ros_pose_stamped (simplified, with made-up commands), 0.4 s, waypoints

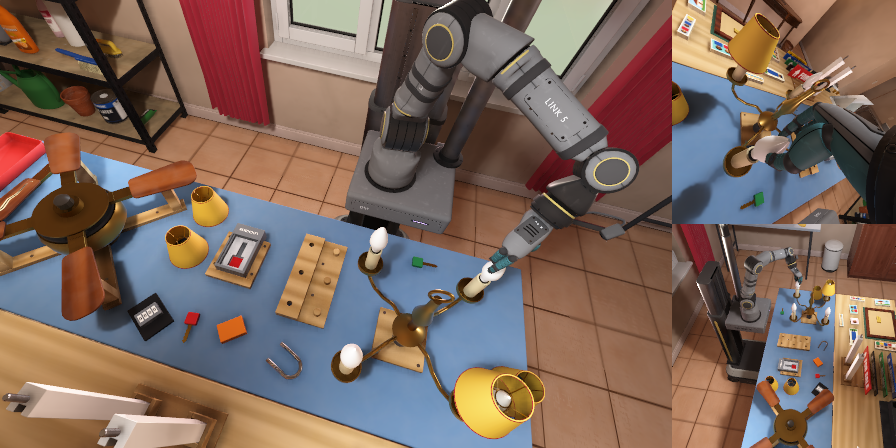R 368 233 1009, -1 1 -100, 74 -67 -1, 15, tips 13 20 104, 13 59 105, 6 38 53. Base. Camera 704 -23 1511, -54 -10 -83, -27 96 6
pose: {position: {x: 0.3684, y: 0.2325, z: 1.0092}, orientation: {x: -0.914, y: -0.405, z: 0.001, w: 0.006}}
gripper: {position: 0.0152}
thumb: {thumb_x: 0.0130, thumb_y: 0.0203, thumb_z: 0.1043}
index: {index_x: 0.0129, index_y: 0.0585, index_z: 0.1054}
middle: {middle_x: 0.0056, middle_y: 0.0376, middle_z: 0.0526}
base: {forward: 0.0000, left: 0.0000, turn_left: 0.000}

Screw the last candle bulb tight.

pose: {position: {x: 0.3670, y: 0.2331, z: 1.0091}, orientation: {x: -0.615, y: -0.788, z: 0.002, w: 0.002}}
gripper: {position: 0.0204}
thumb: {thumb_x: 0.0131, thumb_y: 0.0173, thumb_z: 0.1043}
index: {index_x: 0.0128, index_y: 0.0626, index_z: 0.1054}
middle: {middle_x: 0.0056, middle_y: 0.0360, middle_z: 0.0593}
base: {forward: 0.0000, left: 0.0001, turn_left: 0.000}
